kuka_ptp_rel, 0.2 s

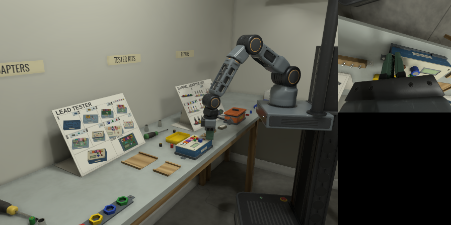R joints -31 51 98 0 32 32, 463 245 61, 0 0 -100, 2 100 0, 7. Torso joints 584. Base. Camera 480 1469 540, 15 -95 -28, -99 -16 -1

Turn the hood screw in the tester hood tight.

PTP_REL {A1 -0.08, A2 -0.07, A3 0.18, A4 -0.22, A5 -0.34, A6 25.51}
GRIP(0.0)
